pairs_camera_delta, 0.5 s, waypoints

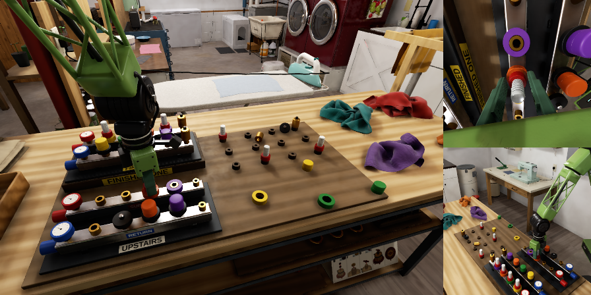R -182 102 590, 0 82 58, 48 51 -72, 39. Base. Camera 1367, 0 -81 -59

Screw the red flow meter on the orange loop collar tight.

grip=-20
